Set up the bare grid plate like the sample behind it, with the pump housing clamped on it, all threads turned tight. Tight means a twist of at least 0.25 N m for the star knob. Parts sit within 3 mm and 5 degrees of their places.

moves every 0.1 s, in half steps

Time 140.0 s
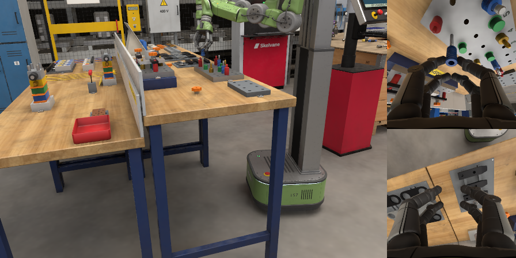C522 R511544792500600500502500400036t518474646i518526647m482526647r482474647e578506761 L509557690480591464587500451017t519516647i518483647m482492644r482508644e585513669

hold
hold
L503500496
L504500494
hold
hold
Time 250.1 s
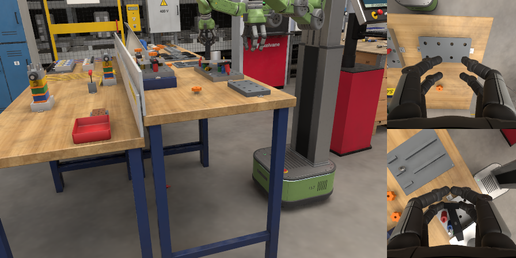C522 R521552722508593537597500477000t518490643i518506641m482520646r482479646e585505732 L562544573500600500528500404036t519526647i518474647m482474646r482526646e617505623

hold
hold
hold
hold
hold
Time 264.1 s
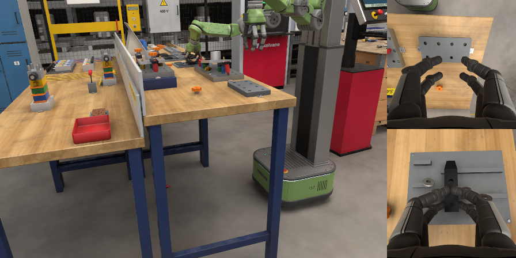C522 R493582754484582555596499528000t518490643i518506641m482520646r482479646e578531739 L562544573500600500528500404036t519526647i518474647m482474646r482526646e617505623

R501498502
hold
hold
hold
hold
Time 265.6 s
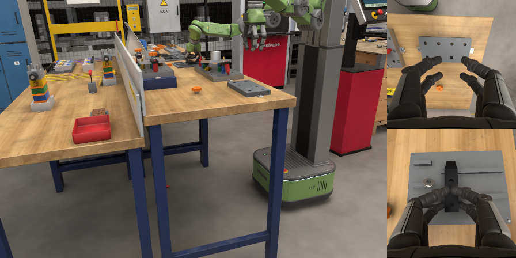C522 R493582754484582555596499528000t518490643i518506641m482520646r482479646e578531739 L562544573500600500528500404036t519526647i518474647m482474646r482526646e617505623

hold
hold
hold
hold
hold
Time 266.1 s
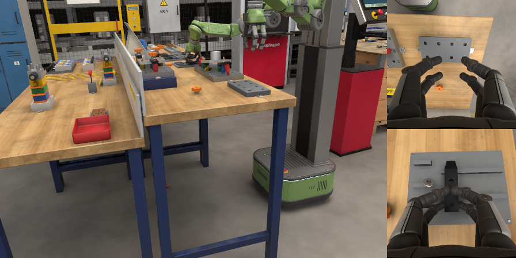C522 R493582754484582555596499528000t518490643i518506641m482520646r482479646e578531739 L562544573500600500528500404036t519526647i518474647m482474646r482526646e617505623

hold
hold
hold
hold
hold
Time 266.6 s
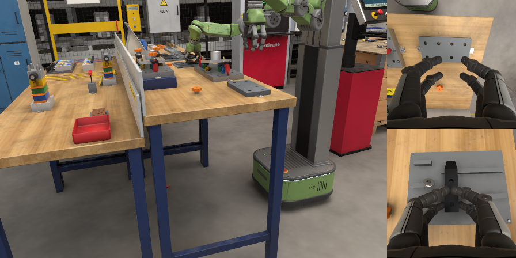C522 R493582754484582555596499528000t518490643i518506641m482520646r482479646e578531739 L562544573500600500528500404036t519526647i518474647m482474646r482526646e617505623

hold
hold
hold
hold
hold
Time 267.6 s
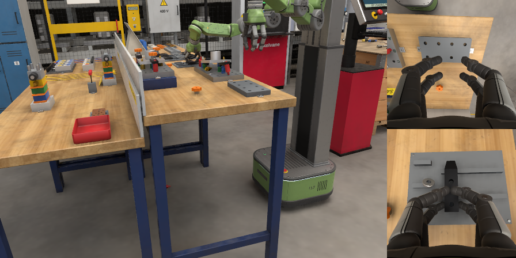C522 R493582754484582555596499528000t518490643i518506641m482520646r482479646e578531739 L562544573500600500528500404036t519526647i518474647m482474646r482526646e617505623

Rt500487503i500516504m500501499r500499499
Rt500484504i500520505m500507501r500494501
Rt500489502m500507500r500493500
Rm500506501r500494501
Rm500503500r500497500
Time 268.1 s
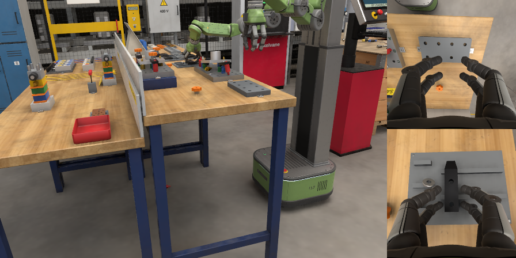C522 R493582754484582555596500528037t518473647i518526647m482527646r482473646e578531739 L562544573500600500528500404036t519526647i518474647m482474646r482526646e617505623

Rm500501500r500499500
Rr500501500
hold
hold
R503474501
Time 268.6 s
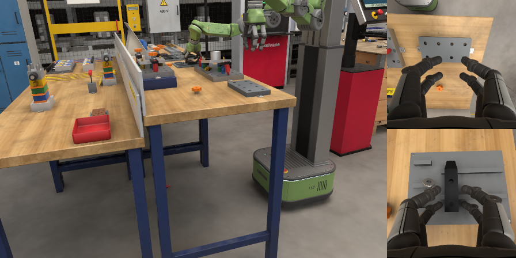C522 R493582754484582555596500528038t518473647i518527647m482528646r482473647e578531739 L562544573500600500528500404036t519526647i518474647m482474646r482526646e617505623

R504446498498500501500t500501500i500499500m500498500r500501500
R511432481487502497500t500504499i500495499m500495499r500505499
R520434456477502494500t500501500i500499500m500498500r500501500
R530450426459502490500
R540472403445504485500
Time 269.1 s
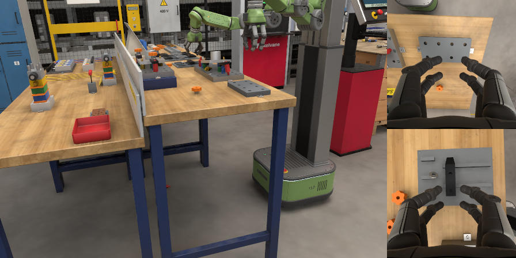C522 R497568744488591540596501527035t518475646i518525646m482525646r482475646e579524739 L562544573500600500528500404036t519526647i518474647m482474646r482526646e617505623

R544484392440506484500
R545486390437506483500
R546486391437504483500
R546486391437504483500
R545488394439506482500
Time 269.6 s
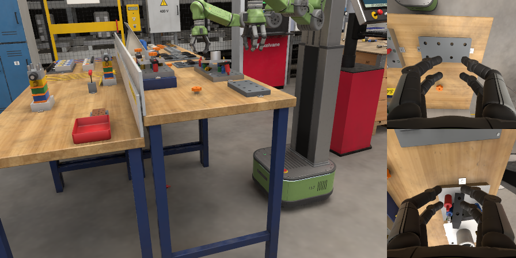C522 R509564713503599487597500523036t518474647i518526647m482526646r482474647e580523740 L562544573500600500528500404036t519526647i518474647m482474646r482526646e617505623

R541490400441506481500
R530496431457502486500
R518504464476502492500
R510506484489502497500
R507504492492500497500
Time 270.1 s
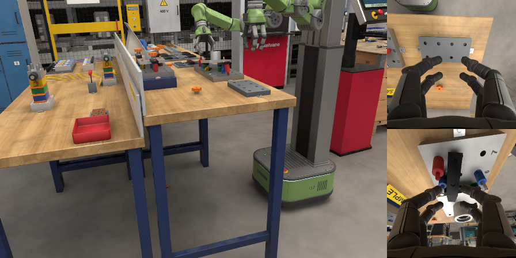C522 R516564696512590457598497520036t518474647i518526647m482526646r482474647e580530740 L562544573500600500528500404036t519526647i518474647m482474646r482526646e617505623

R504502495
hold
R502500499
hold
hold
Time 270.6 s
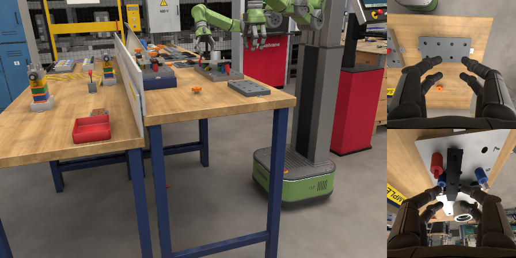C522 R516564695513589455598497521036t518474647i518526647m482526646r482474647e580531740 L562544573500600500528500404036t519526647i518474647m482474646r482526646e617505623

hold
R503500501
R503504501498502501500
R503508501
R502510504
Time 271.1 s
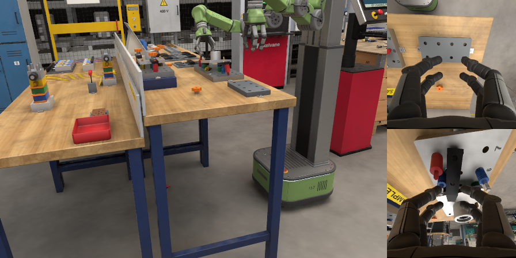C522 R516565695512588455598497520036t518474647i518526647m482526646r482474647e581532740 L562544573500600500528500404036t519526647i518474647m482474646r482526646e617505623

R502510504
R503510501
R503508501
R503508501
R502508504
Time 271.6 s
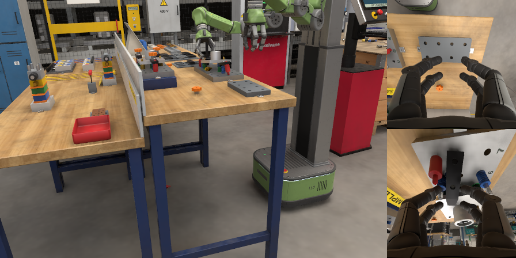C522 R516568695512588455598497520036t518474647i518526647m482526646r482474647e581533741 L562544573500600500528500404036t519526647i518474647m482474646r482526646e617505623

R502508504
R504510503
R503510501
R503508501
R503508501
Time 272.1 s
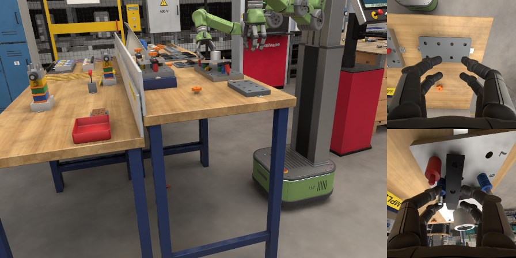C522 R516571695512588455598497520036t518474647i518526647m482526646r482474647e582535741 L562544573500600500528500404036t519526647i518474647m482474646r482526646e617505623

R504510503
R504510503
R502508504
R501508502
R503506501
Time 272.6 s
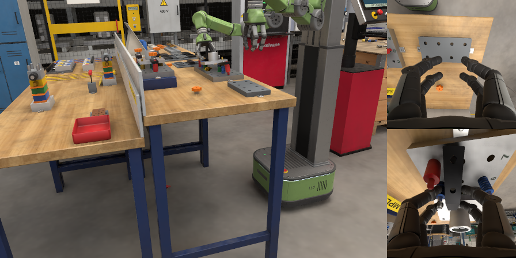C522 R516573695512588454598497520036t519474647i518526647m482525646r482474647e582536741 L562544573500600500528500404036t519526647i518474647m482474646r482526646e617505623

R503506501500500500500
hold
hold
Rm500501501
hold
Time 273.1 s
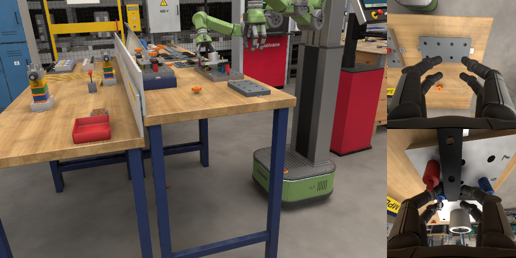C522 R517574695512588454598497520036t519474647i518526647m482525646r482474647e582536741 L562544573500600500528500404036t519526647i518474647m482474646r482526646e617505623

hold
Rt500505500i500495500m500496500r500505500
Rt500510500m500495500
Rt500505500i500495500r500505500
Rt500505500i500495500m500495500r500505500
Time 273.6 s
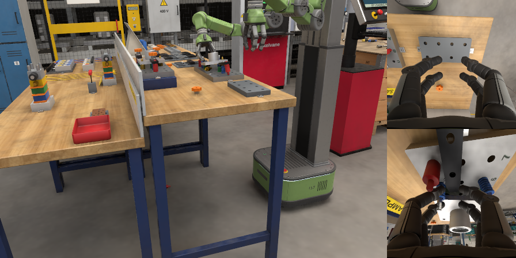C522 R517574695512588454598497520024t519482647i518522647m482522646r482478647e582536741 L562544573500600500528500404036t519526647i518474647m482474646r482526646e617505623

Ri500495500m500496500r500505500
Ri500496500m500496500r500505500
Rt500503499i500496499m500496499r500505498
Rt500508497i500489496m500489496r500513495
Rt500512495i500483493m500484494r500519492
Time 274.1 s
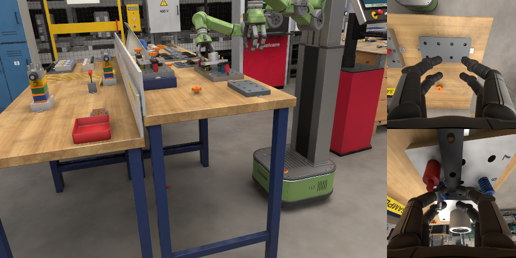C522 R517574695512588455598497520011t519487645i518514645m482514645r482483646e582536741 L562544573500600500528500404036t519526647i518474647m482474646r482526646e617505623

Rt500497501i500502501m500502502r500501501
Rm500507504
hold
Rr500498501
Rm500504501
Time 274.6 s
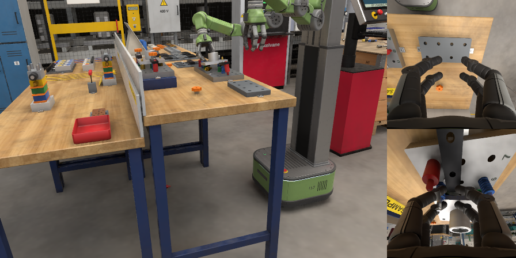C522 R517574695512588455598497520015t519484646i518515646m482514646r482482647e582536741 L562544573500600500528500404036t519526647i518474647m482474646r482526646e617505623

Rr500501500
R500492504t500494500i500506500m500510501r500495500
R500478504t500492500i500509500m500514500r500492499
R499464503m500510500r500492499
R500460500m500503500r500494499
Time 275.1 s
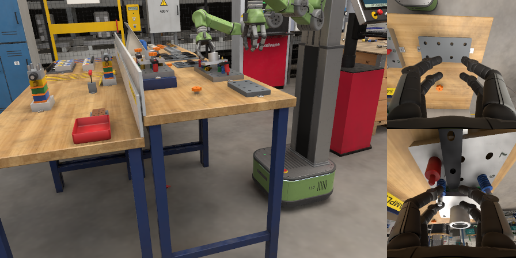C522 R516570695512588455598497520030t519477646i518522646m482526646r482476647e582535741 L562544573500600500528500404036t519526647i518474647m482474646r482526646e617505623

R500462500m500499500r500499500
R498464501m500498500r500502500
R500470504503500501500t500497500i500503500m500501500r500499500
R501482511510500502500m500502500r500499500
R502490517518500504500
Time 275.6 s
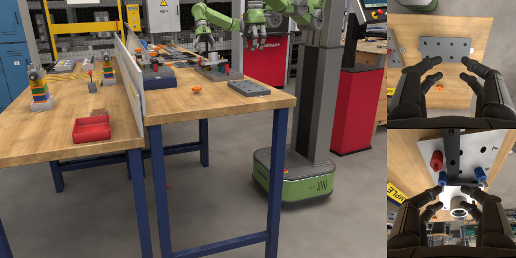C522 R516562696511590457598497520036t519474646i518526646m482526647r482474647e580530740 L562544573500600500528500404036t519526647i518474647m482474646r482526646e617505623

R500496522526500507500
R501502524530500507500
R502502526531500509500
R502502526531500509500
R502504526531500509500
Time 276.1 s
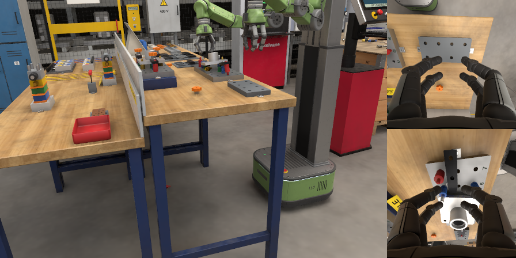C522 R515563703505598482598499519038t519473646i518527646m482527647r482473647e583525737 L562544573500600500528500404036t519526647i518474647m482474646r482526646e617505623

R502504521526500507500
R502502517518500504500
R501500511513500503500
R502500508508500503500
R501500506505500502500
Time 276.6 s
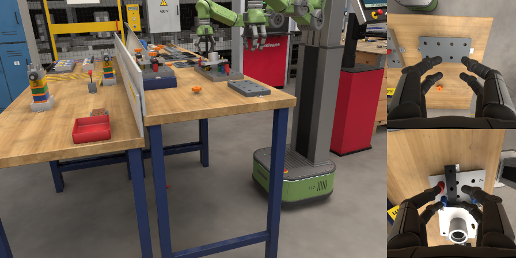C522 R515564707500600498598500519038t519473646i518527646m482527647r482473647e584523735 L562544573500600500528500404036t519526647i518474647m482474646r482526646e617505623

hold
hold
hold
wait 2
R497506524501498502500
R491516547501496502500
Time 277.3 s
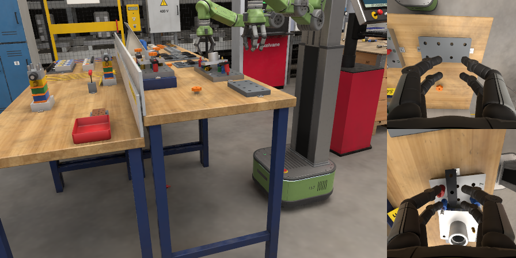C522 R514565710500600500598500520038t519473646i518527646m482527647r482473647e584523735 L562544573500600500528500404036t519526647i518474647m482474646r482526646e617505623

R488526565500494500500
R486532565500494500500
R492534549500496500500
R496534527
R499536512
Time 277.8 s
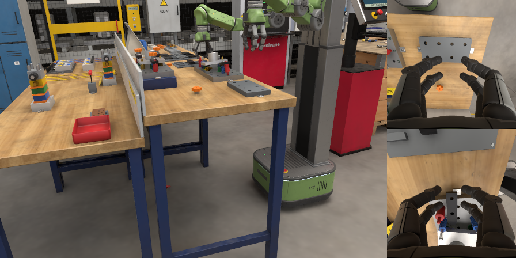C522 R512574722500600500597500523038t519473646i518527646m482527647r482473647e584528740 L562544573500600500528500404036t519526647i518474647m482474646r482526646e617505623

R502540504
R503538501
R503532501501498502500t500502500i500498500m500497500r500503500
R501520502t500508500i500492500m500492500r500508500
R503508501500500500500t500501500i500498500m500498500r500502500
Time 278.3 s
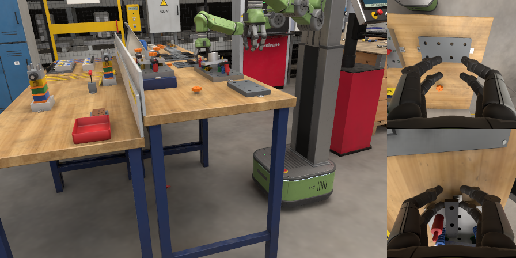C522 R511582722500600500597500524029t519478646i518523646m482523647r482478647e586533741 L562544573500600500528500404036t519526647i518474647m482474646r482526646e617505623

Rt500506499i500491498m500491498r500509498
Rt500504500i500497500m500496500r500501500
Ri500496500m500501500r500499500
Rt500503501i500497501m500501500r500499500
Rt500502499i500497499m500494498r500506498
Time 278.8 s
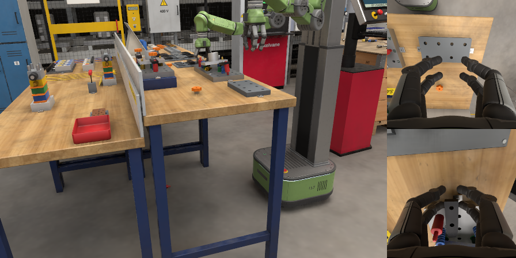C522 R512582722500600500597500524019t519483647i518517646m482522647r482477647e585533741 L562544573500600500528500404036t519526647i518474647m482474646r482526646e617505623

Rt500507497i500490496m500486496r500514496
Rt500511495i500484493m500479493r500521493
Ri500486494m500480492
Ri500492497r500520493
R502498504t500499501i500500501m500484495r500516495
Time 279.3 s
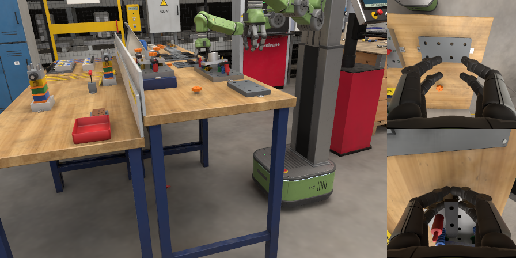C522 R512582722500600500597500524000t519492643i518505641m482520646r482479646e586533741 L562544573500600500528500404036t519526647i518474647m482474646r482526646e617505623

R501498511t500492503i500510504m500495499r500506499
R501498520i500511504m500496499r500505499
R499498525t500499500i500502501m500488496r500512496
R500498527t500508497i500490496m500481493r500520493
R501498524t500509496i500488494m500479492r500521492
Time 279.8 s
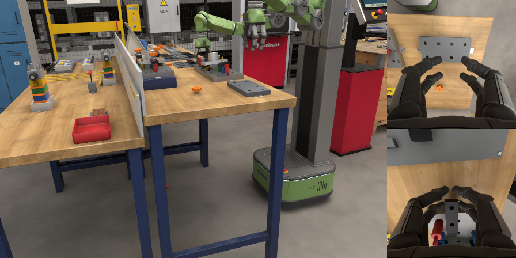C522 R511582727500600500597500524000t519491643i518506642m482520646r482479646e586534742 L562544573500600500528500404036t519526647i518474647m482474646r482526646e617505623

R502496521i500492496m500480492r500520492
R500496513t500497500i500502500m500486495r500514495
R501498506t500488503i500513504m500498498r500502498
Rt500483504i500521505m500506500r500494500
Rt500485503i500519504m500507500r500493500
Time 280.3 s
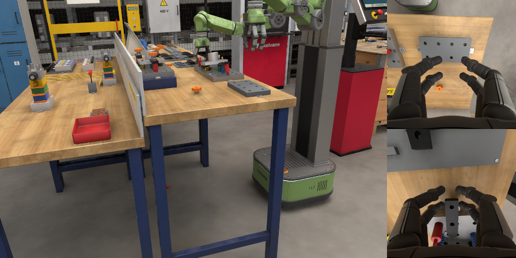C522 R511582729500600500597500524025t519478646i518519645m482523646r482477646e586534743 L562544573500600500528500404036t519526647i518474647m482474646r482526646e617505623

Rm500506501r500494501
R503500501i500505501m500503500r500497500
hold
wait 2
R504498494497500499500r500501500
R505498488493500499500
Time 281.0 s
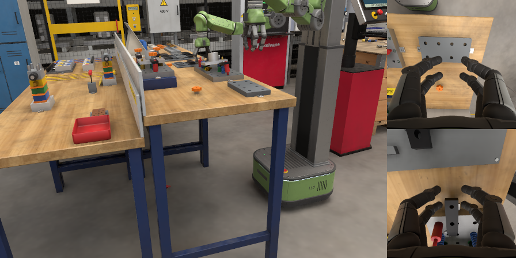C522 R511582728500600500597500524039t519473646i518527646m482527646r482473646e586533743 L562544573500600500528500404036t519526647i518474647m482474646r482526646e617505623

R506498486490500498500
R506498486490500498500
R505498484492500497500
R505498484492500497500
R507498483
